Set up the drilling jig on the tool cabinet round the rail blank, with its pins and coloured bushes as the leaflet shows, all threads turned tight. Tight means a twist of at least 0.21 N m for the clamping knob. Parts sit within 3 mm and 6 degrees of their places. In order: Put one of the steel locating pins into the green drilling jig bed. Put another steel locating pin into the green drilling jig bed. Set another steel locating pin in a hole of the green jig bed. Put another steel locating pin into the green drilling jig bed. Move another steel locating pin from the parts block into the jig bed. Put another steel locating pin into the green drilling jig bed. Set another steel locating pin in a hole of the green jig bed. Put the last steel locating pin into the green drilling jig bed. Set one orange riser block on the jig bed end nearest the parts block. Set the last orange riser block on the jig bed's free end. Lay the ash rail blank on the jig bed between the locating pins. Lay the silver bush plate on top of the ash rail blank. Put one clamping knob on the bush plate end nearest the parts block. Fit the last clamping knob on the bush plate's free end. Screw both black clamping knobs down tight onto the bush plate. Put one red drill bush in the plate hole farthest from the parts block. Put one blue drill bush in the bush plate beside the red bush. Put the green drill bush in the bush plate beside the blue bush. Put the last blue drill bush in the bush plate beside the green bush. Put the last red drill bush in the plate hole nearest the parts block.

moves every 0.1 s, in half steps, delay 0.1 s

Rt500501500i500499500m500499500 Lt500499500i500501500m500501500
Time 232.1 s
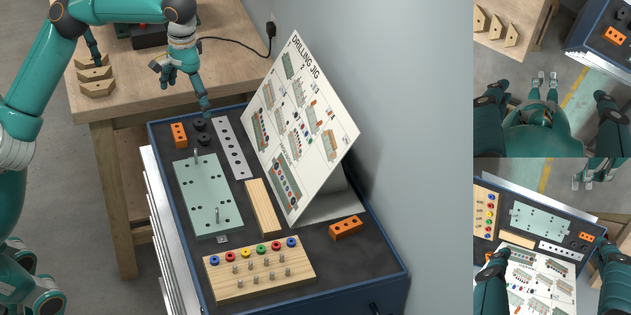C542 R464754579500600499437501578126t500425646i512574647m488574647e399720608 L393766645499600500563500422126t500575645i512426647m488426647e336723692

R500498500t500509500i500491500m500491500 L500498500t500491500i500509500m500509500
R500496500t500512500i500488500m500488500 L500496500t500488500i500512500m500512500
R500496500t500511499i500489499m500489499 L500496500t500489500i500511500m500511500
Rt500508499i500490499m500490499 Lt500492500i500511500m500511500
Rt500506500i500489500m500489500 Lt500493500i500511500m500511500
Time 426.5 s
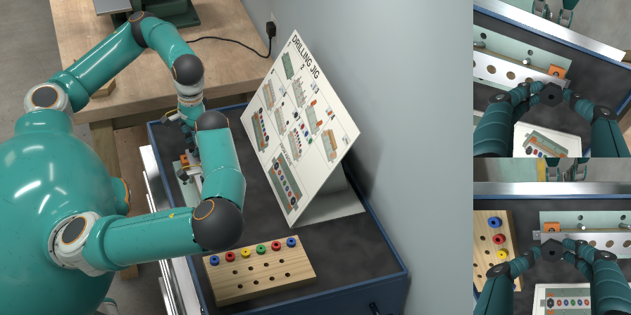C542 R479804542500600500468500595032t500475646i512524646m488525647e483737468 L464804592500600500448500585031t500524646i512477646m488475646e432762659

Rt500494500i500505500m500505500 Lt500506500i500492500m500494500
Li500493500m500496500
Rt500498500 Li500496500
R500500500500496500500 L500500500500496500500i500499500
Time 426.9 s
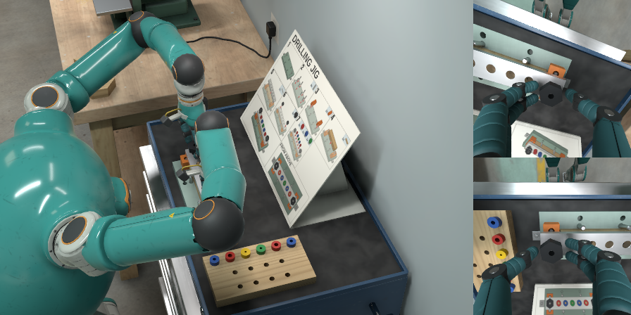C542 R479804542500600500468500595042t500469646i512529646m488529647e483737468 L464804593500600500447500585043t500530646i512470646m488471646e432762659

R500500500500484500500i500501500 L500500500500484500500
R500500500500466500500e501502502 L500500500500466500500
R500500500498436499500 L501500498500434500500
R500500500498408499500 L501500498500406500500e494480498
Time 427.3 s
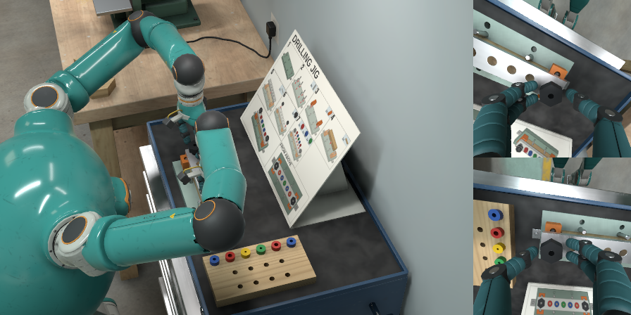C542 R479804542500600500451500587043t500469646i512529646m488529647e483737468 L464804593499600500432500574043t500530646i512470646m488470646e432761659

R501500498500396500500 L500500500500394500500
R501500498501394498500e507514498 L499500502500392500500e489476501
R500500500501394498500 L500500500498392499500
R499500502500392500500 L500500500499392498500
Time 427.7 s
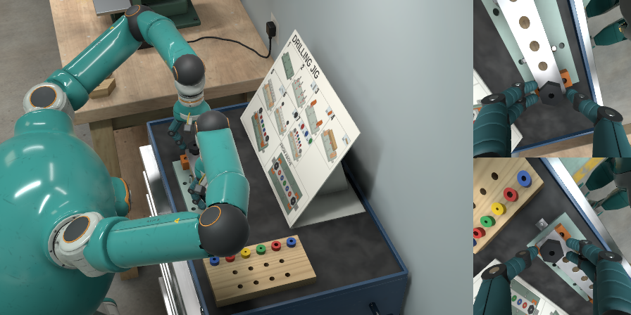C542 R479804542500600500402500519043t500469646i512529646m488529647e486741468 L464804592499600500400499494043t500530646i512470646m488470646e430756659

R500500500500392500500e508516500 L500500500500390500500e490476497
R501500498501394498500 L500500500500390500500
R500500500501394498500 L498498499500392500500
R500500500501394498500e507514504 L498500499500392500500e490478497
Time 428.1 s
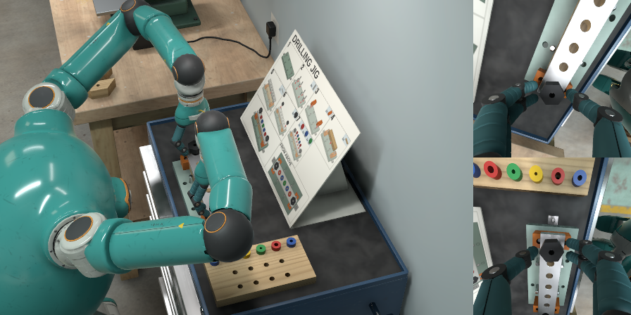C542 R479804542500600500413500452043t500469646i512529646m488529647e487744467 L464804593500600500428500431043t500530646i512470646m488470646e428752658

R500500500500394500500 L500500500500390500500
R500500500500392500500 L500500500500390500500
R500502500499392498500 L500500500500392500500e491478496
R502500501501394498500 L502500501499392498500
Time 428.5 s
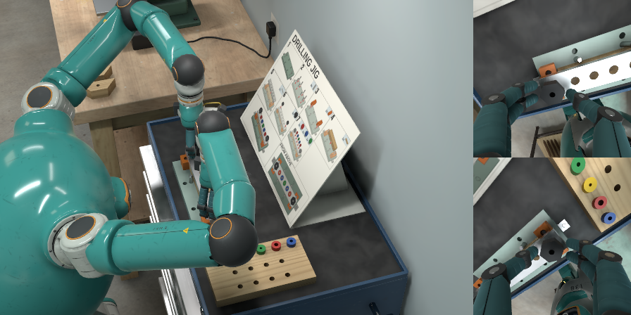C542 R479805542500600500474500404043t500469646i512529646m488529647e489748468 L464804592499600500501500400043t500530646i512470646m488470646e427748657

R500500500500394500500e506512502 L500500500501392498500e487472495
R500500500500394500500 L500500500500390500500
R500500500501392498500 L500498500500390500500
R501500498501392498500 L500500500498392499500
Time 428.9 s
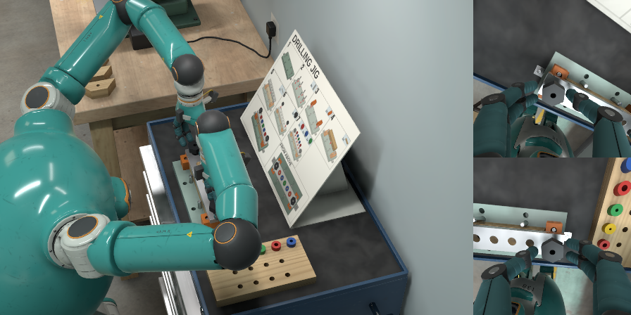C542 R479804543500600500559500419043t500469646i512529646m488529647e491753468 L464804593500600500580500440043t500530646i512470646m488470646e424741656

R500500500500394500500e506514502 L500500500498392499500e488474491
R500500500498394499500 L500500500500392500500
R500500500501392498500 L500498500500390500500
R500500500501392498500e506516500 L500500500500390500500
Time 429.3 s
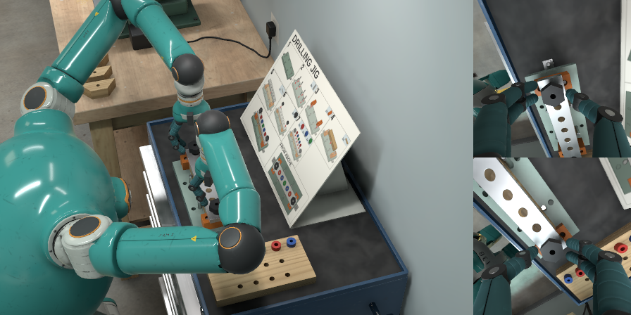C542 R479804543500600500599500485043t500469646i512529646m488529647e493757469 L464804593500600500599500516043t500530646i512470646m488470646e422736654

R500500500500394500500 L500500500500392500500e488474489
R500500500498398499500t500505500i500496500m500496500 L500500500500396500500t500496500i500504500m500504500
R500500500500416500500m500495500 L501500498500414500500t500495500i500510500m500505500
R500502500500440500500t500506500i500496500m500495500 L500500500500438500500t500495500
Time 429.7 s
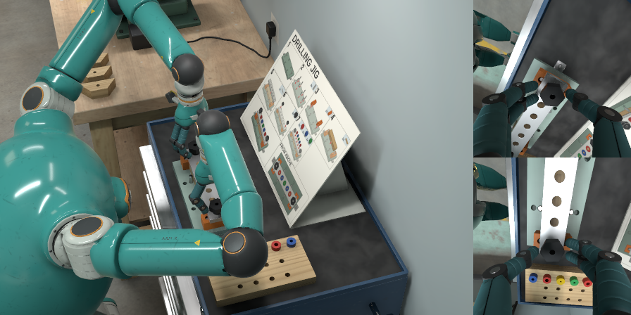C542 R479804543500600500587500549039t500472646i512528646m488528647e494759470 L464804593500600500567500574040t500528646i512472646m488472646e420732652

R501500498501466498500t500506500i500496500m500495500 L500500500500466500500t500495500i500504500m500505500
Ri500496500m500495500 Lt500495500i500503500m500505500
R500500500500498500500t500501500i500496500 L500500500500498500500t500499500
R500500500500502500500t500504499i500499500m500497499 L500500500500502500500t500493498i500505499m500503499
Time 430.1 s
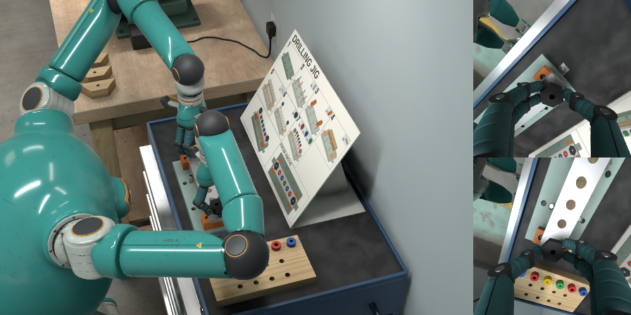C542 R479804542500600500574500567030t500477646i512523646m488523647e494761470 L464804593500600500549500587029t500524646i512478646m488477647e420731651

R500500500500516500500t500512495i500494498m500492497 L500500500500514500500t500487495i500509497m500507497
R500500500500536500500t500520492i500489496m500487495 L500500500500532500500t500483493i500511496m500510496e499502502
R499500502499566502500t500520492i500487496m500486496e494482498 L499500498500560500500t500484494m500510497
R501498502499590502500t500522491i500485495m500485495 L499498498500584500500t500482493i500512496m500512496
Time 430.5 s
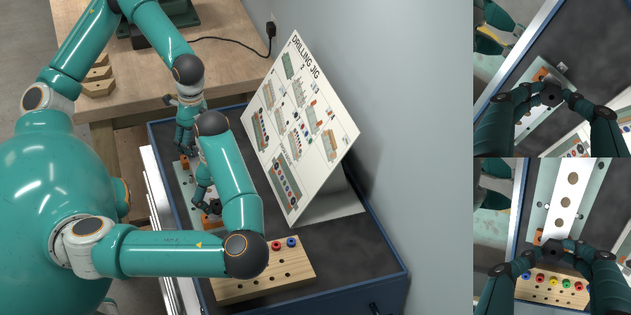C542 R479805542500600500585500552026t500478645i512522646m488521646e494760470 L464805593500600500563500578026t500522645i512481646m488479646e420731651

R501498502500604500500t500523491i500484495m500484495 L499498498500594500500t500479491i500514495m500514495
R502498501502606501500t500523490i500485495m500485495 L499500498500598500500t500478491m500515495
R502498501502606501500i500486495m500486495e491480494 L499498498499598502500
R502500501500608500500t500521491 L499498498499598502500m500514495
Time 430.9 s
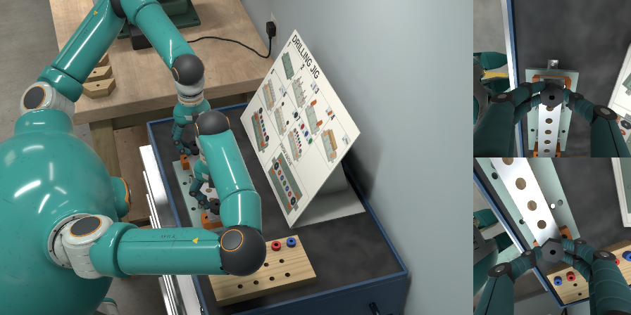C542 R479805542500600500595500470025t500478645i512521646m488520646e493756469 L465805593500600500599500511025t500522645i512482645m488479646e422737654

R502498501500608500500 L497500497500598500500t500479491
R502498501500606500500i500487496m500487496e491480496 L497498497500598500500e507516506
R502498499500606500500 L497498497500598500500
R502498499500608500500 L494500498500598500500
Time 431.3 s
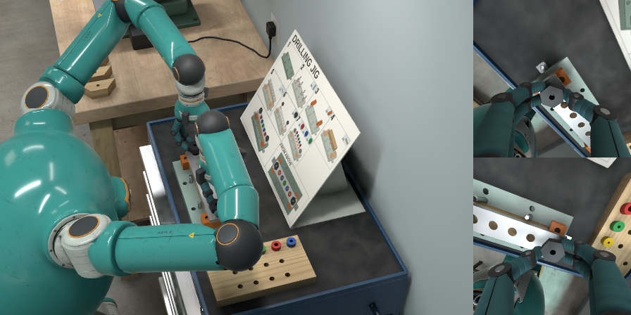C542 R479805543500600500546500411025t500478645i512521646m488520646e491752469 L465805593500600500582500443025t500522645i512482645m488479646e424741656

R502498499500608500500 L494500498501598502500
R501498498500604500500e491480496 L494498498501598502500e507516504
R501498498500586500500 L494498498500598500500
R501498496500566500500t500520492m500488496 L494500500500594500500
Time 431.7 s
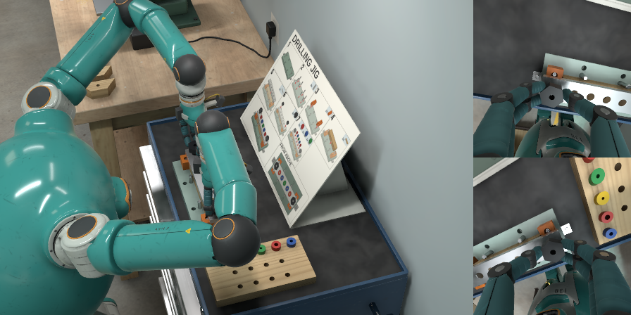C542 R479805543500600500476500403025t500478645i512521646m488520646e490748468 L465805592500600499524499403025t500522645i512482645m488479645e426746657

R501498496500562500500 L494498500502578501500
R499500496500568500500i500488496 L494498500502562501500
R499500496500572500500e493488496 L493500502502560501500
R499498496500572500500 L493500502501566502500e501510502
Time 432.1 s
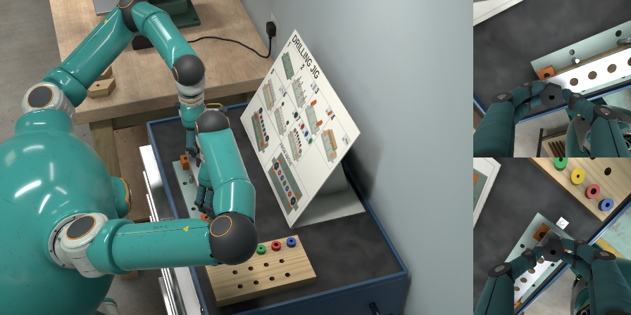C542 R479805543500600500439500421025t500478645i512521646m488520646e489747468 L465805592500600500479500402025t500522645i512482645m488479645e427748657

R499498498499572502500 L495498503501572502500
R499500496499568502500 L495498503502572501500
R497500495500544500500 L495500505502572501500
L495500505502568501500
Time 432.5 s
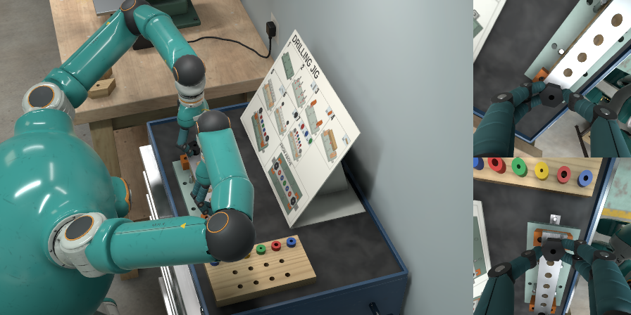C542 R480805543500600501409500458025t500478645i512521646m488519646e488745468 L465805592500600499434500425025t500522645i512482645m488479645e428751658

R497498495498506499500t500519492m500490497 L495498505502544501500
hold
hold
R498500499500500500500 L498500499500500500500
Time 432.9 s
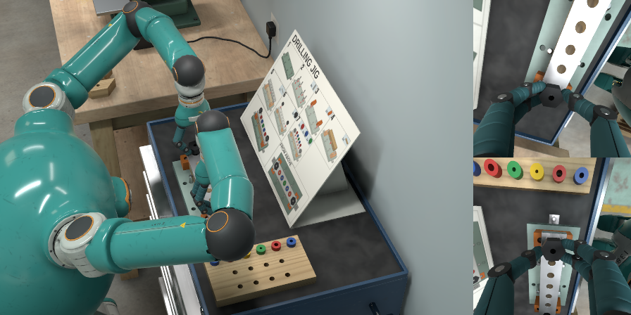C542 R480805543500600500408501461025t500478645i512521646m488519646e488745468 L465805592500600500418500443024t500522645i512482645m488479645e429753658

hold
hold
hold
R500500500500500500500 L500500500500500500500
hold
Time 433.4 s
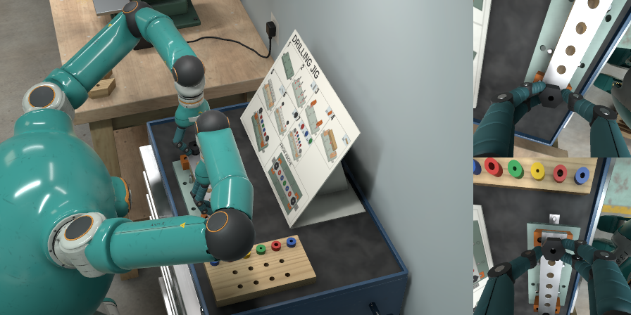C542 R480805543500600500409501459024t500479645i512522646m488519646e488745468 L465805591500600500419500441024t500521644i512482645m488478645e430753658

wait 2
Rt500518493m500491497 Lt500481492i500511496
Rt500509498i500494499m500496499 Lt500491497i500506498m500507498
Rt500499500i500500501m500501500 Lt500501500i500500501m500500501
Rt500498500i500502500m500502500 Lt500502500i500498500m500499500
Rt500497500i500503500m500503500 Lt500502500i500497500m500498500
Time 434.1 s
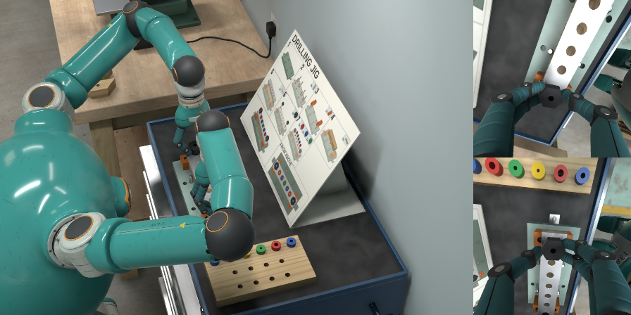C542 R479805543500600500409500459027t500477645i512523646m488520646e488745468 L465805591500600500419500441027t500523645i512481646m488477646e430753658

Rt500497500i500503500m500504500 Lt500503500i500496500m500497500
Rt500494500i500506500m500507500 Lt500506500i500492500m500494500
Ri500504500m500507501 Lm500494500
Lt500504501i500494501m500497501
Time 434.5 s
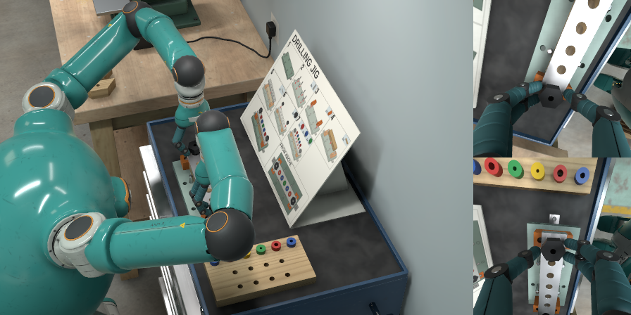C542 R480805543500600500408501460039t500471645i512528646m488526646e488745468 L465805591500600499419500442039t500528645i512474646m488472646e430753658

hold
Rt500499500
Rm500501500 Li500499500
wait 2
R499482498500504500500 L497482503502506501500
R500466492499508502500t500504500i500496500m500496500 L496466509
